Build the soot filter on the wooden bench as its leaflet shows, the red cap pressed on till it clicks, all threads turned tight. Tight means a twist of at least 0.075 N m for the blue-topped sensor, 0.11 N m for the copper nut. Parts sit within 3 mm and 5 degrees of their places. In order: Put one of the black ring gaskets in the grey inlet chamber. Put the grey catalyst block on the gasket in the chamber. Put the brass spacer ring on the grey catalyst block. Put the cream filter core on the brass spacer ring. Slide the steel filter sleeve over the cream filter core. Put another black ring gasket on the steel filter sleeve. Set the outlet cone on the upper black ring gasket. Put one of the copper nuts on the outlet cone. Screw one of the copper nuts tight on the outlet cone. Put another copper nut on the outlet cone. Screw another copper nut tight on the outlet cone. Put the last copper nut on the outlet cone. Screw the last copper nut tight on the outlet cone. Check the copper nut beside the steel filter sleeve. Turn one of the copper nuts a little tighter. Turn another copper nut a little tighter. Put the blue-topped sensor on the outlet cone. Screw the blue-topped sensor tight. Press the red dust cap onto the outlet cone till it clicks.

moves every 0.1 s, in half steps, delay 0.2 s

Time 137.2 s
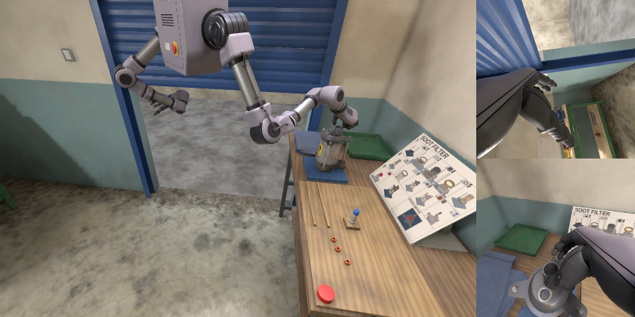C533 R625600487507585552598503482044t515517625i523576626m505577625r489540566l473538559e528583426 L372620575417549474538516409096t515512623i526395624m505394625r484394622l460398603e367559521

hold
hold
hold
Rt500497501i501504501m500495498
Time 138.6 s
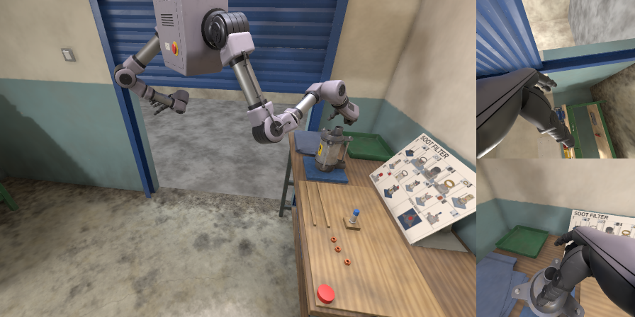C533 R625597487507585552598503482071t515488623i526605624m505544575r489540566l473538559e530582425 L372620575417549474538516409096t515512623i526395624m505394625r484394622l460398603e367559521

R483526444494504502500t500508501i499489501
R474540413488508503500t500510501i499490500
R468548396486510505500t500510500i499490500
R463552390486510505500t500510500i499490500
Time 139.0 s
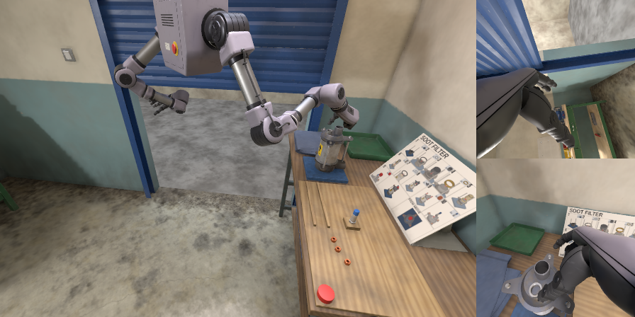C533 R621602476507587548598504479057t515496624i525593626m505543575r489540566l473538559e526578413 L372620575417549474538516409096t515512623i526395624m505394625r484394622l460398603e367559521

R464552387485510506500t500511500i499489500
R465552386485510506500t500511500i499489500
R465554386485510506500t500511500i499489500
R464554387485510506500t500511500i499489500
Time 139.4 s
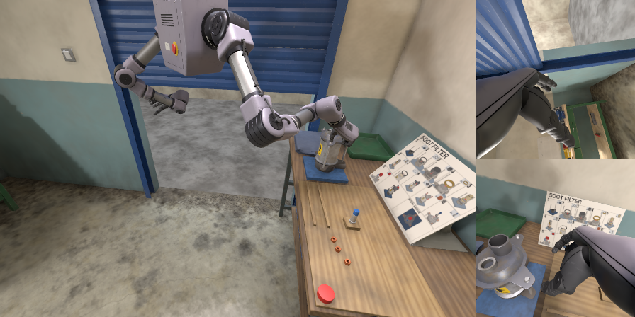C533 R615611455507592539596504472039t515508624i524581626m505543575r489540566l473538559e522566395 L372620575417549474538516409096t515512623i526395624m505394625r484394622l460398603e367559521

R464554387485512506500t500509500i500495500
R465552388486510505500t500508500i500495500
R464554384485510506500t500498500i500498500
R465554386485510506500t501508498i499486497m500500498r500500499l500500499
